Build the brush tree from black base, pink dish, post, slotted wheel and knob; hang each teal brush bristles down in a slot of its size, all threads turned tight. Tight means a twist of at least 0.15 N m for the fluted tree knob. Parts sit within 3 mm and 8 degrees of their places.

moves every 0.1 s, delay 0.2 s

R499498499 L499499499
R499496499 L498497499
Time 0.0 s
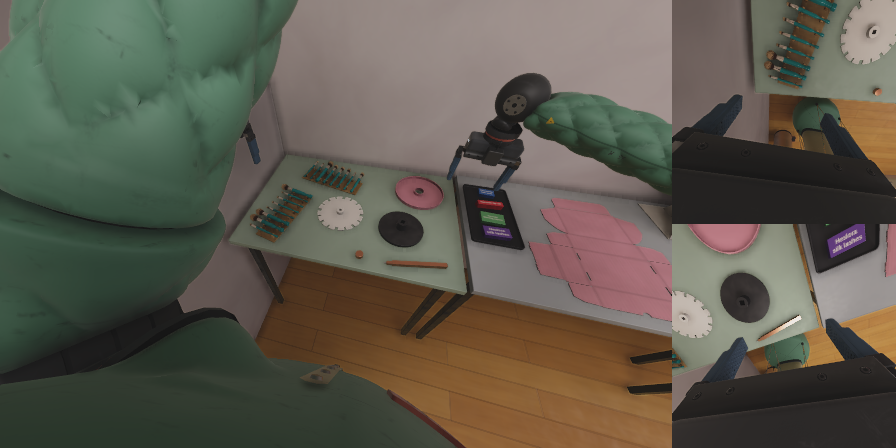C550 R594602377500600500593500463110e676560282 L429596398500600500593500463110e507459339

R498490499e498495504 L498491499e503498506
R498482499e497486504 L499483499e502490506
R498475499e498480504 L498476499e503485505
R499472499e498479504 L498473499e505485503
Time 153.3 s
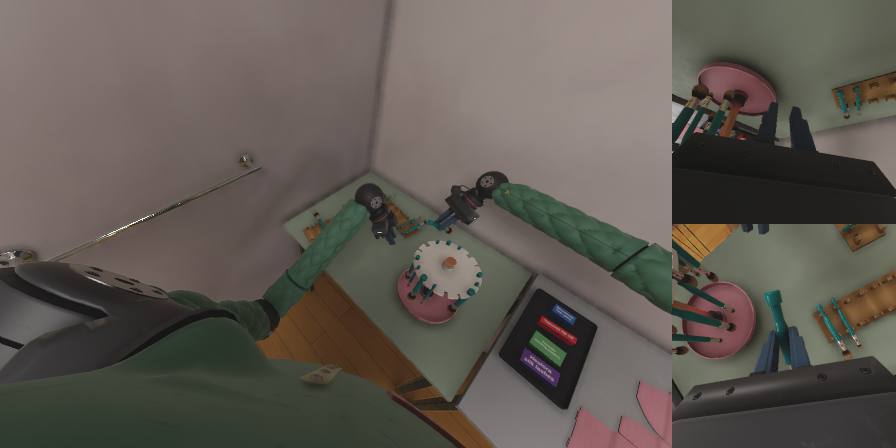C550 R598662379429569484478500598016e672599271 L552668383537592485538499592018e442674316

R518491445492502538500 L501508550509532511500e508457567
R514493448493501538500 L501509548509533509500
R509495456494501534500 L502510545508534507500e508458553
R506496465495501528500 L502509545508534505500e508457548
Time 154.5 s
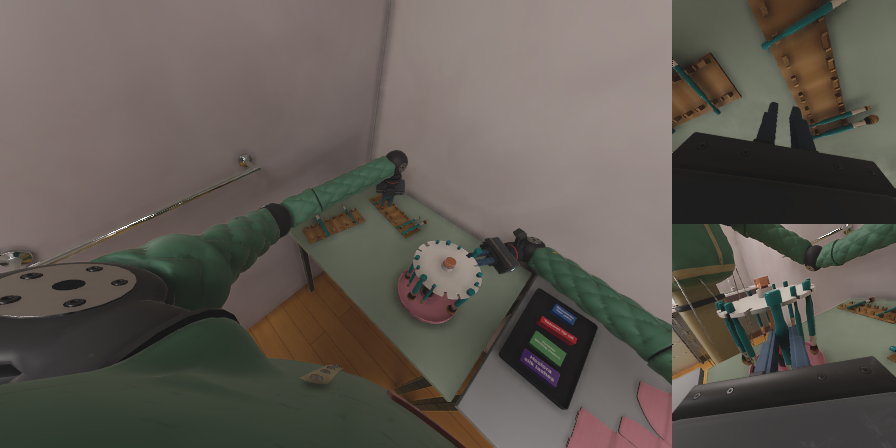C550 R607659350402500481481500598016e674617240 L556682439499600497594500466018e450631369

L502509532502535498500
L502509531501536499500
L502508526501531499500
L501504519501523499500
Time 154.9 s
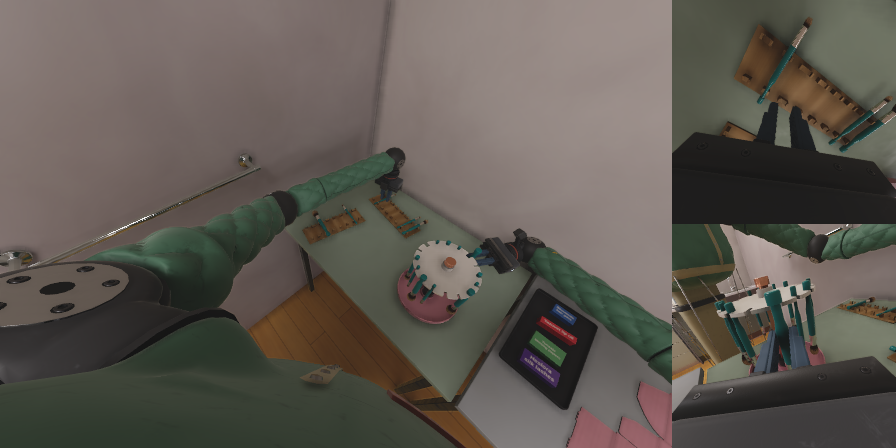C550 R607659350402500481481500598016e674617240 L557687451499600499569500427018e456623374

L500502512501515500500
L500500505
Le512494501
L498498499500500499500
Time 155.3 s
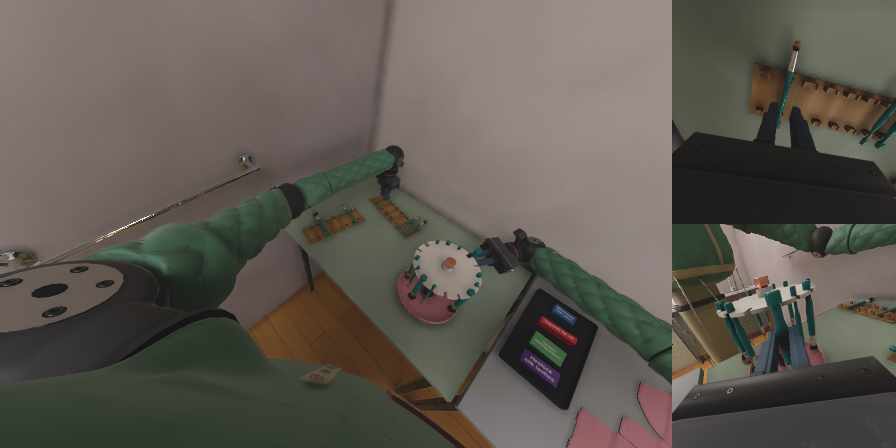C550 R607659349402500481481500598016e674617240 L557689457499600500550500413018e460620375

hold
hold
hold
hold
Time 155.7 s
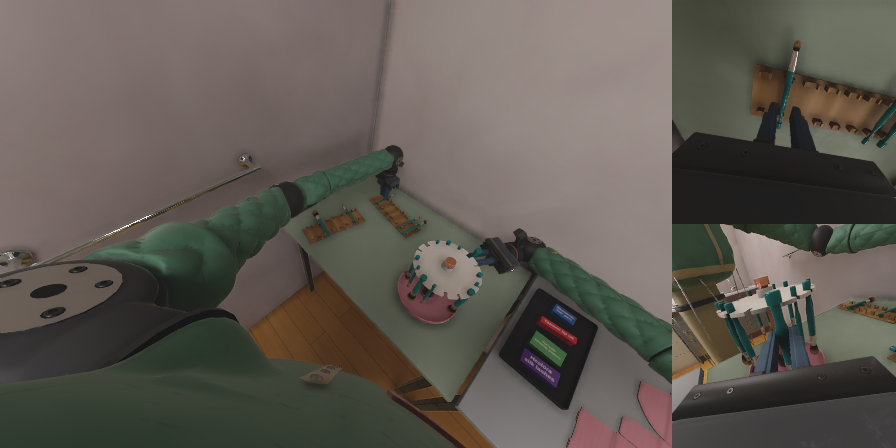C550 R607658350402500481481500598016e674617240 L557688457500600500550500413018e459619376

hold
R497498500 L498498499
R496498500
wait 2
L499498499
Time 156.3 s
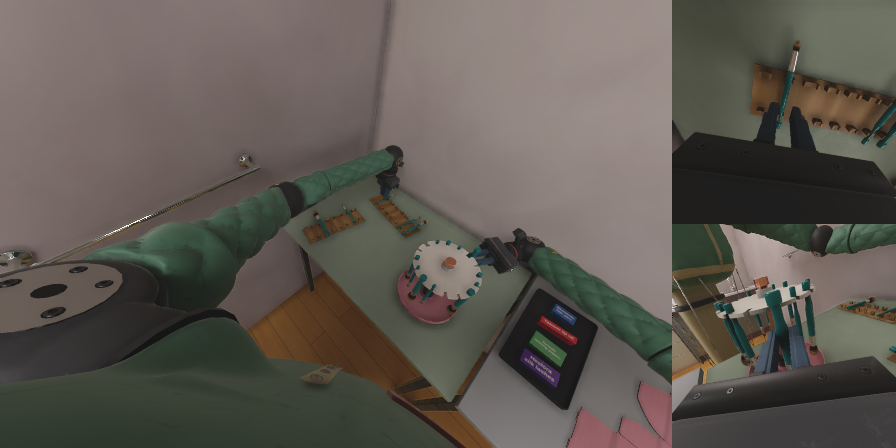C550 R606658350402500481481500598016e674617240 L557688457500600500550500413018e459619376

hold
R496499498 L500502499
R492498497 L501507500500498500500
R490498496 L501510500
R489499495 L500511500
R489500495 L499512500
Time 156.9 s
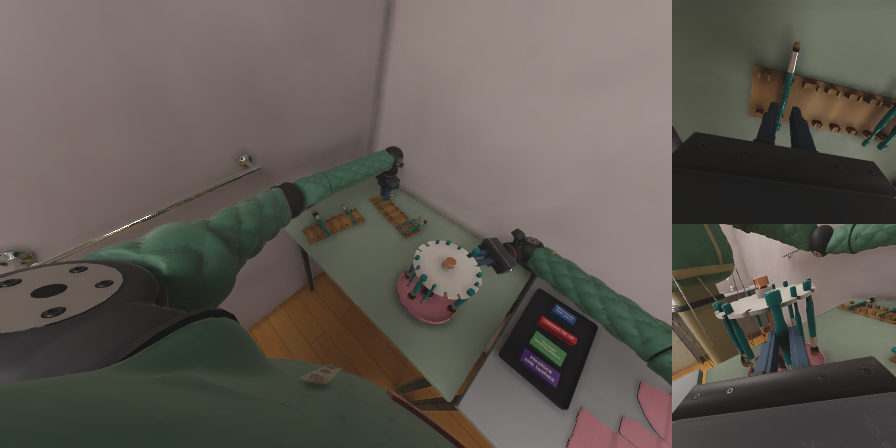C550 R604658349402500481481500598016e674617239 L558691457500600500551500414018e461620375

R490500495 L500511500
R493501497 L500508499
R497502499500500500510 L500505499501500500489
R498501500500500500507
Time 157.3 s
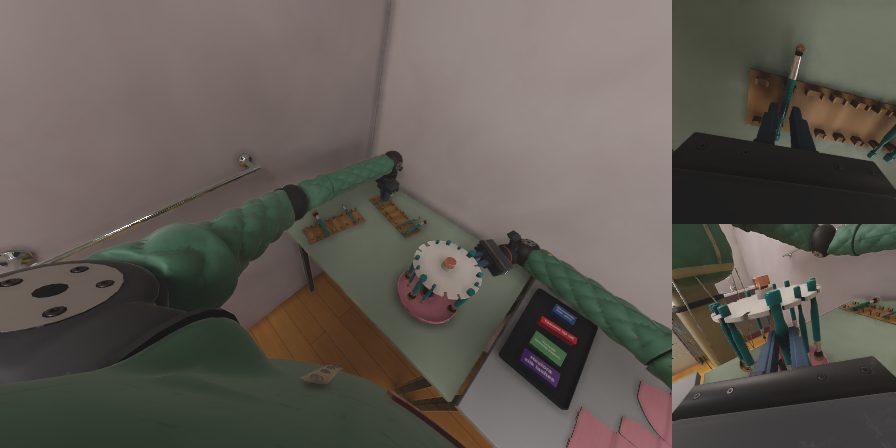C550 R601659347402500481481500598016e674618238 L558696457500600500552500414018e463621374

R499500499
hold
hold
R509498502e498498511 L499488498
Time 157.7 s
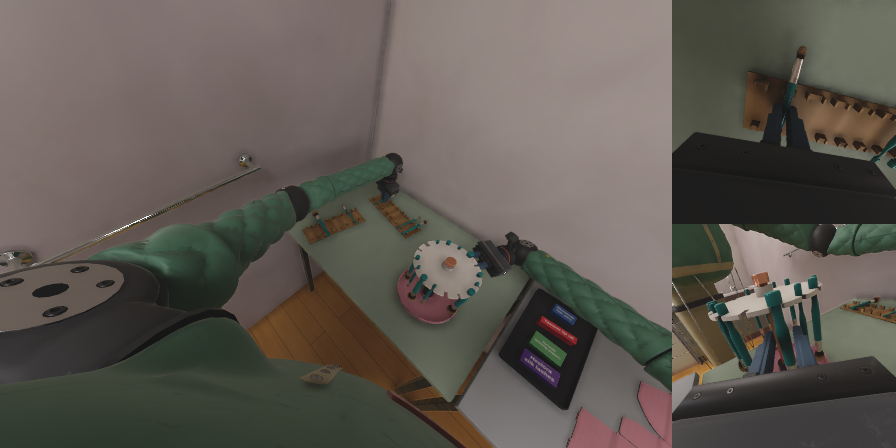C550 R601660347402500481481500598023e673618238 L558697458500600501552501414008e464621374

R522498505500500499500e499496514 L499475497500499500497
R522499514502500489500 L499468488499488500500
R513501524504500477500 L499470475499475500500
R501500531506499469500 L498475466498467501500
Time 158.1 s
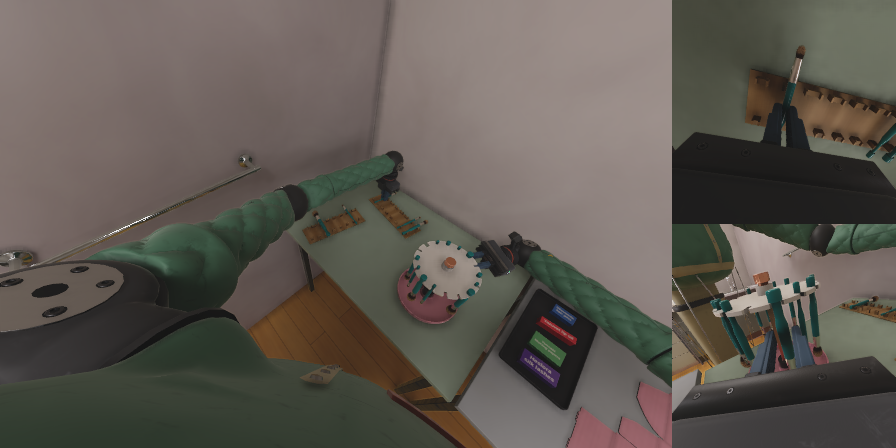C550 R607661349402502481481500598023e675615241 L558691457500600501554501416008e460620375

R492502533506499465500 L499477462497465502500
R487504534507499464500 L499479460495465502500
R486506535507498464495 L500481459494465503500e503514491
R485508539508497464500 L500482457491465503500e504515489
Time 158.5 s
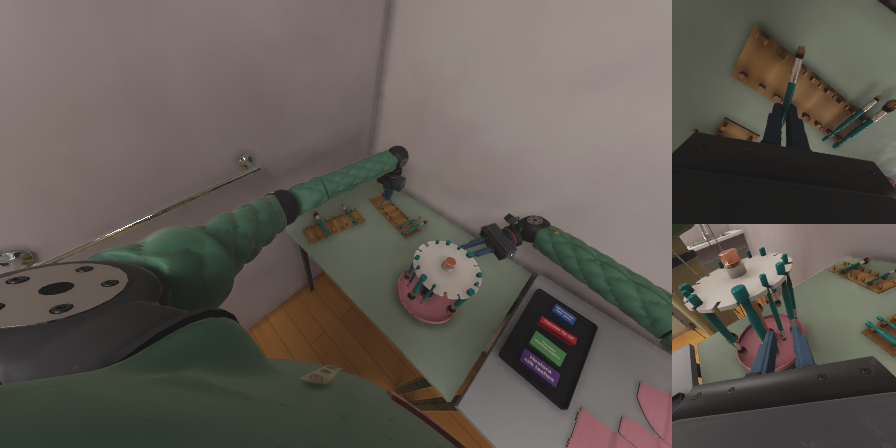C550 R606662362413547482480500598023e677603252 L559681442498600497587500450008e454627371

R482511543508496463500 L500480455489465502500e504518486
R479515547509495464500 L499481452486466500500e497514489
R477518552510493465500 L500482450484467499500e487505497
R475522555510492469500 L500482449481469496500e478500501
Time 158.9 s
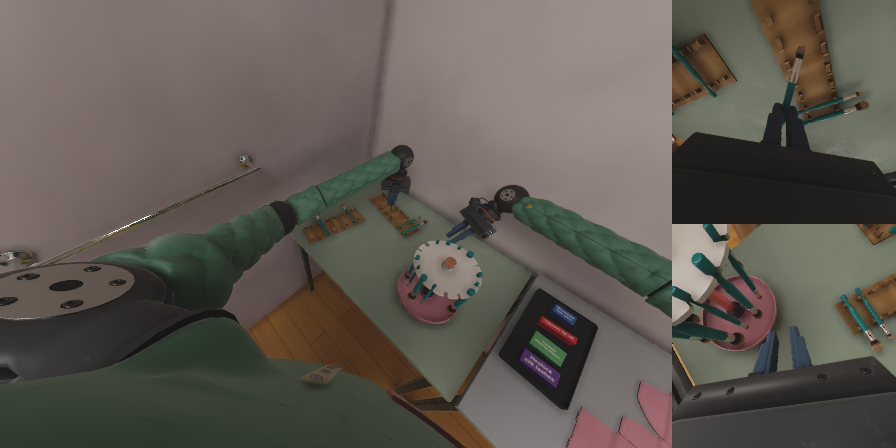C550 R600667379449585487475500597018e672594274 L559673424500599483600500499008e450635366

R475526555509491474500 L500483447479472493500e478512491
R475530553507489481500 L501485446477474490500e482529475
R476532550505489486500 L503486445475477487500
R480528541504490492500 L503487446474481484500
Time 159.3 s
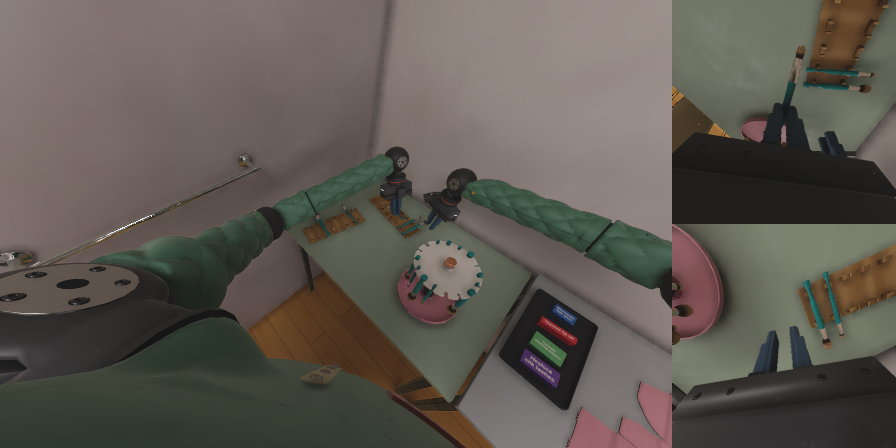C550 R589679406492600497461500592018e655591300 L561665399523588458588499547008e439641360

R484522531502492496500 L503489446473483481500
R493513515501495498500 L503490448473486478500
R497506504 L502492448473489476500
L502493450474492475500
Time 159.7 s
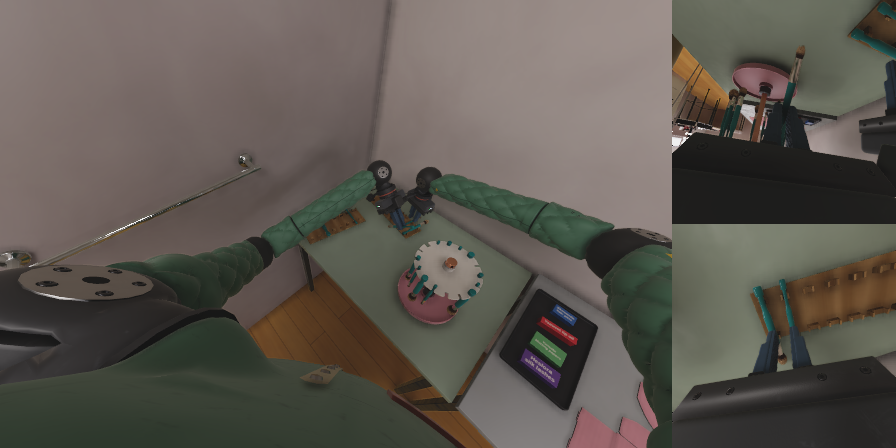C550 R582688419500600499451500587018e640595313 L562661379552563442575500566008e432660337

L503494454475495474500
L502497464479497478500
L502498475485498483500
L501498486491499490500
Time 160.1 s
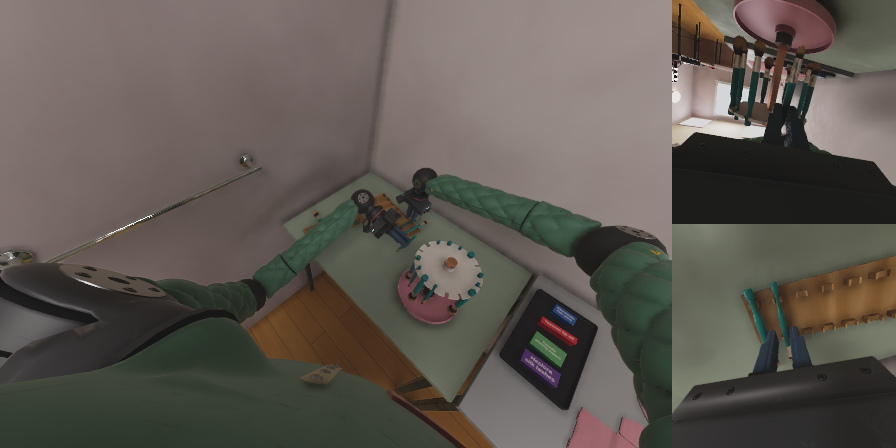C550 R582689420501600500450500587018e640595314 L562659360573517433567500574008e431675311

L500499493
L500499497499500499500
R499498499
hold
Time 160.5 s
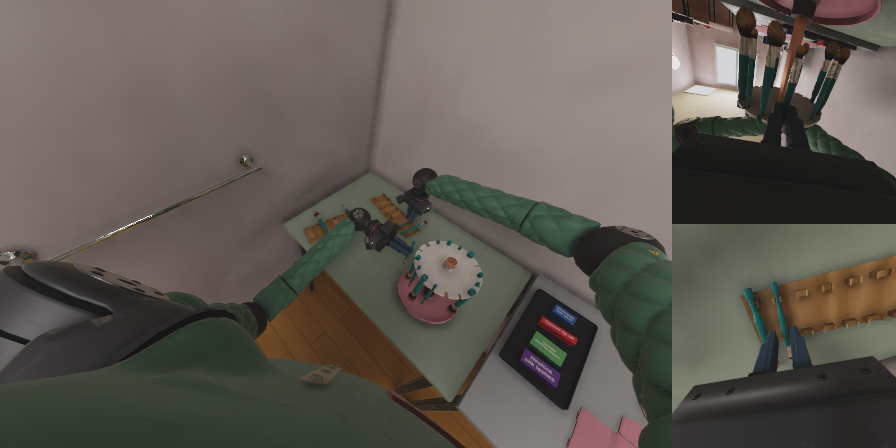C550 R582689420500600500450500587018e640595314 L563658355575501434566500575008e433678304

hold
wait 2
R501499499 L500499500
hold
R501498499 L501499499
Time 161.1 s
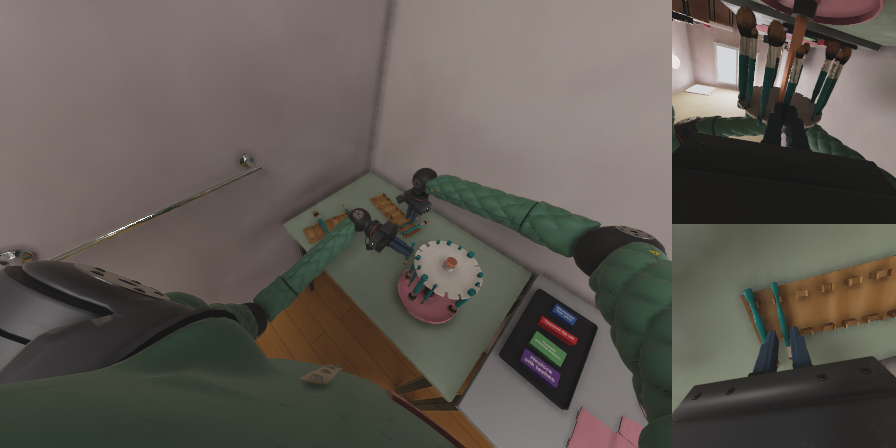C550 R582689420500600500450500587018e640595314 L563659356575500434566500575008e433678304

hold
hold
L499499499
R499500498 L501499498
R497504498500501500500 L505499495
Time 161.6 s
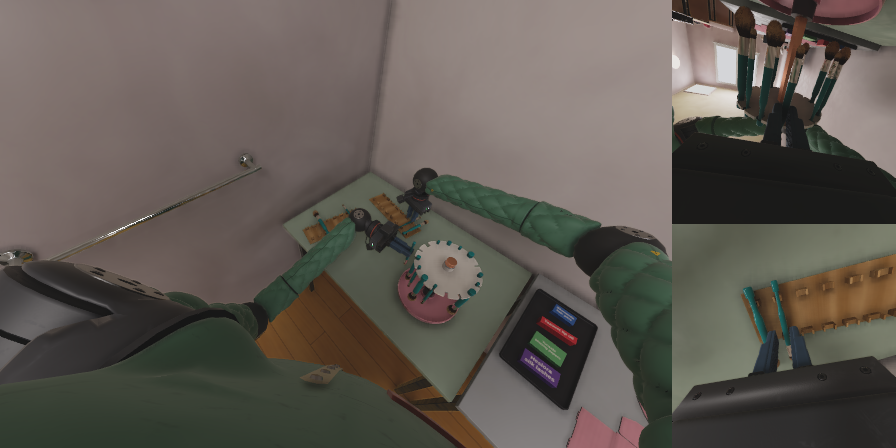C550 R583689420500600500450500587018e640595314 L563659355575500434566500575008e433678304

R497508497500502501500 L509499492
R497511497 L510499491
R498511498 L509500491
R498510499 L508500492
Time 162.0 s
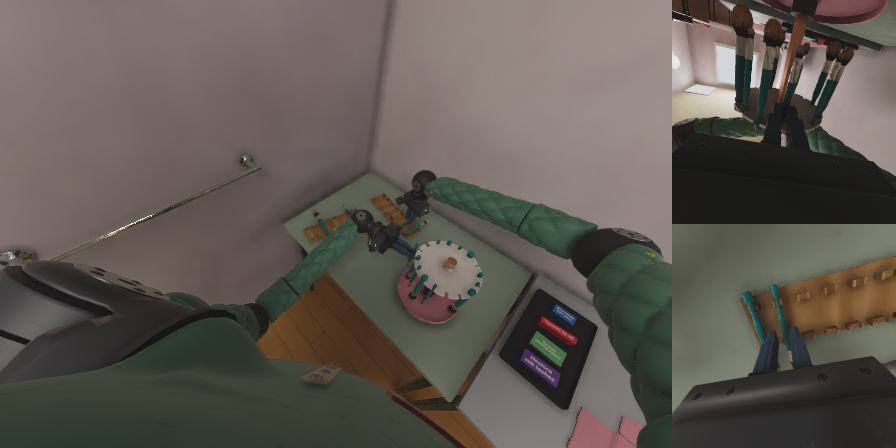C550 R582693420499600500452500588018e639597313 L566659353575500434566500575008e435679303

R498509499 L505501494
R498507498 L502502497
R499503498500500499490 L500502498500500500507
R499500499 L500500499
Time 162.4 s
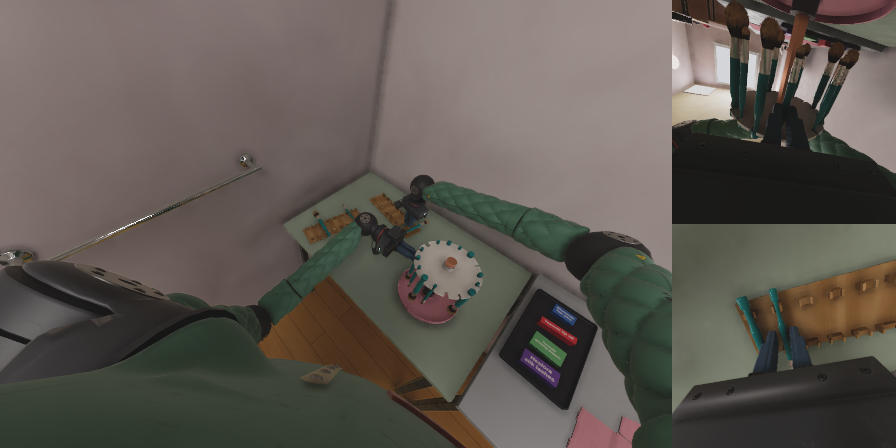C550 R581697419500600500452500588018e638600313 L569660351575500434566500575008e436679302

R499499500500500500500
hold
R500494499 L496499502
R500481498500500501497 L487499511
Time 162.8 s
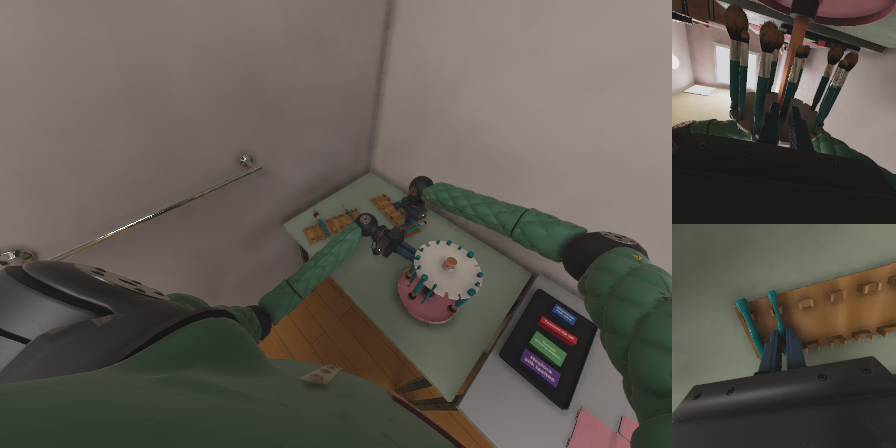C550 R581698420500600500452500587008e637600314 L569660351575500433567500575015e436679302

R504470490498500505500 L483499519504500503500
R512467471492501516500 L490500523513501513500
R522469453486502526500 L501501524521503522500e496475557
R528472444484503531500 L508502525525505525500
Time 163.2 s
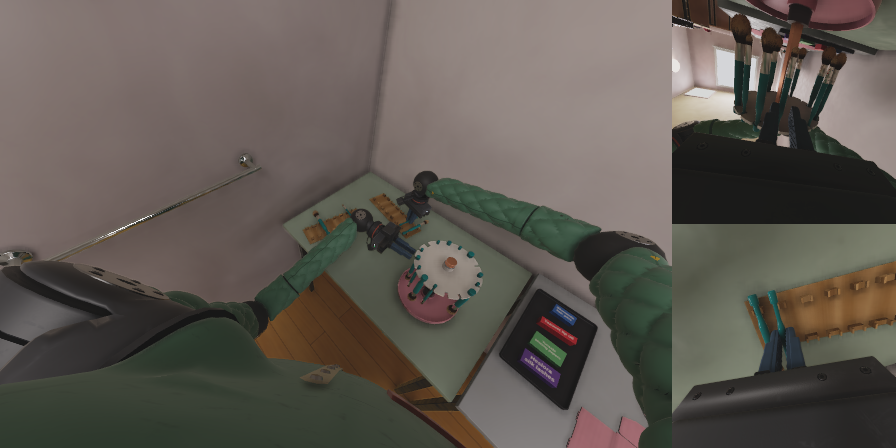C550 R583688414490599495452500588008e645597308 L564661358574511434567500574015e432676309

R527476441485505532500 L510504523525507525500
R529477439485507532500 L510505525526509524500
R528477439486508531500 L510506526527512522506
R527478440489509529500 L509508528526516520500
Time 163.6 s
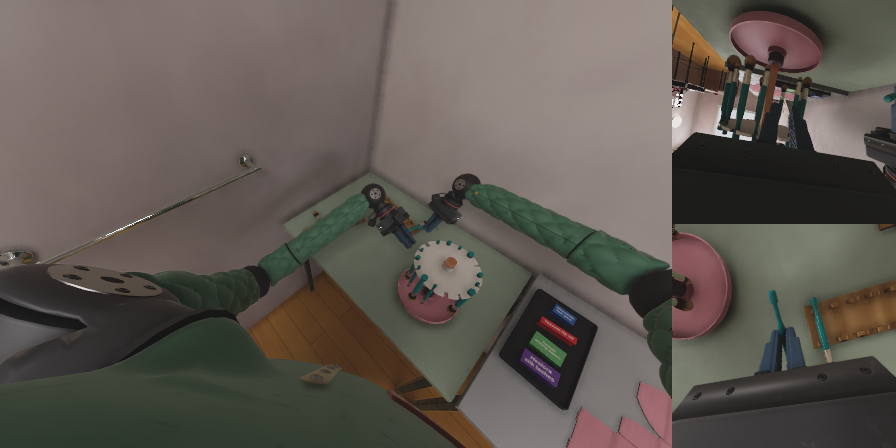C550 R596676388443578475460500592008e662602286 L568664370551564442576499565015e433662336

R526480440491511527500 L508509528526519517500
R528481440492513526500 L509510528525522514500
R527482441493515524500 L509511528524525511500
R524484441495517522500 L509512527522528507500
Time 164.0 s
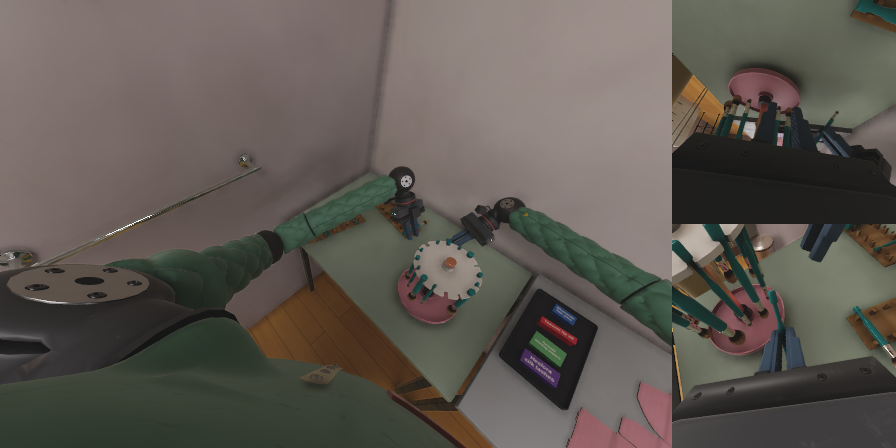C550 R606669366417552478474499596008e674608257 L571668381521588458590499544021e445645356

R519486440497518520500 L509513527519530504500
R511487439499520518500 L509514525516532502500
R501488439500522516500e510486422 L509514525514533500500
R491490440501523514500e509475428 L508515523512533498500
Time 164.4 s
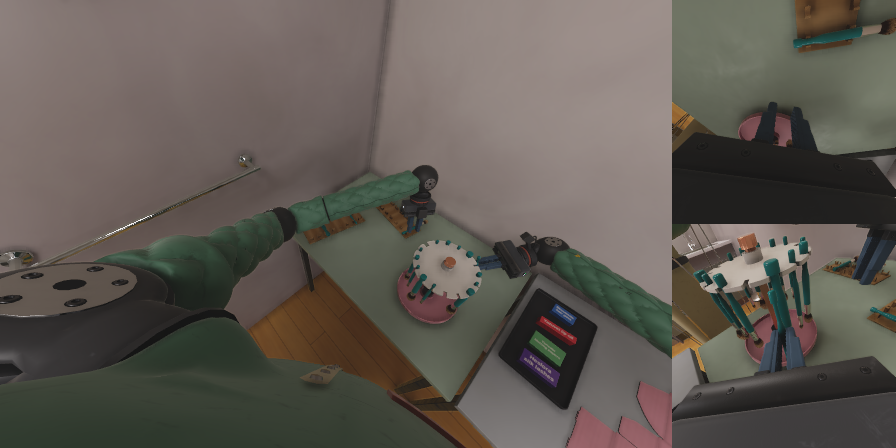C549 R614663338403522504504499600008e681606223 L576675394499599484600500494021e454633367

R481491447502523512500e507469441 L507514521509532497500
R472493455502523509500e503473451 L507514519506530497500
R467495462502523507500e500478458 L507514518504530497500
R464496473503522505500e498487471 L506512515503527498500
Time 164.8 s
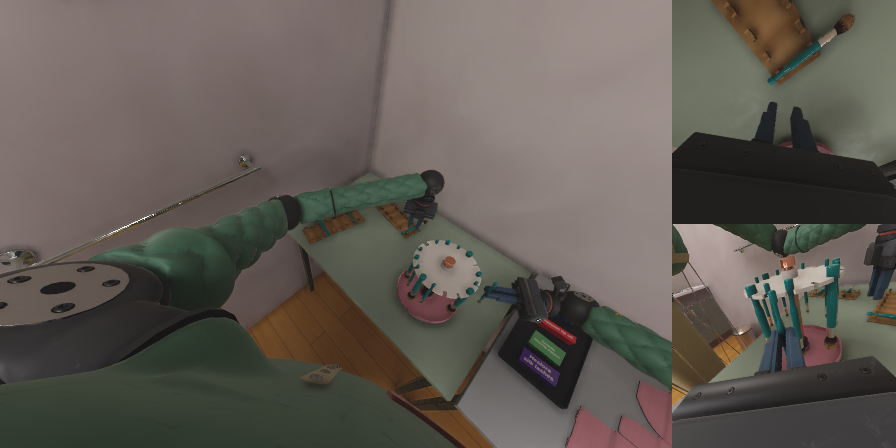C549 R606659318408507538538500593008e685592194 L579682404498600496586500450021e457626373

R462496484503522504500e495500480 L506511513502525498500
R460497489502522503500e494508485 L506511512502525498500
R463498494501520502500e492516488 L504509511501522499500
R468498499500516501500 L502507509501518499500
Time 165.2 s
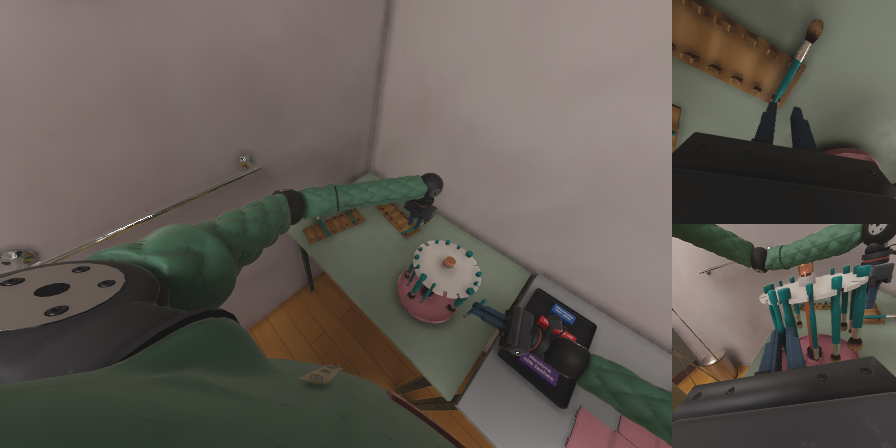C549 R592659311422501563563500578008e684589183 L582686409499600499565500424021e461622375

R478499501500511500500 L502504506501512499500
R490499500
L500498500500501500500
L499498499
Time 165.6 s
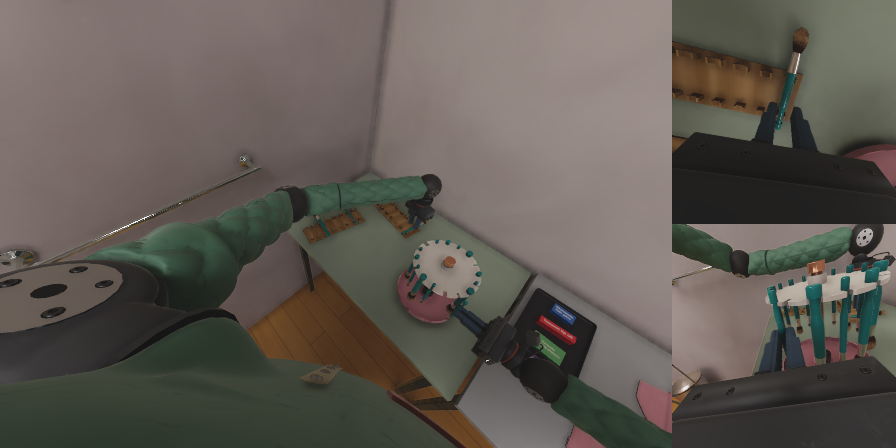C549 R583659311433500575575500567008e680596179 L583689412500600500550500413021e462621375

hold
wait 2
R498498499
hold
R497498500 L498498500
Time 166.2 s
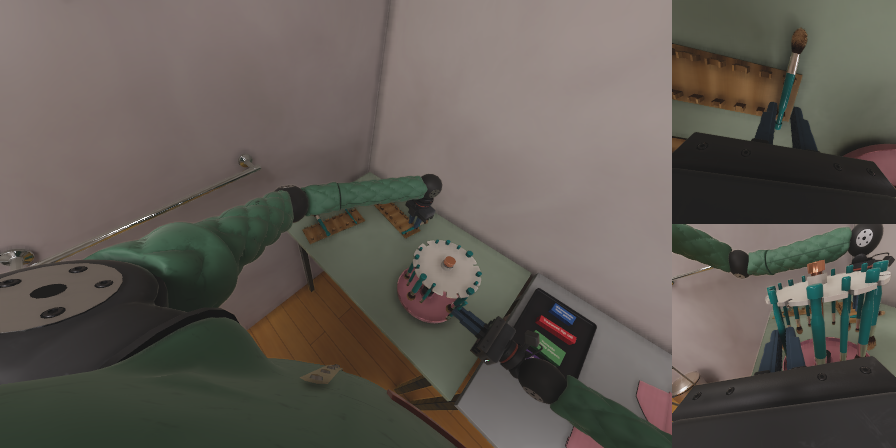C549 R583659311433500575575500567008e680596179 L583689412500600500550500413021e462621375

R497498500 L497498500
hold
R498499499
hold
R499499500 L500499499
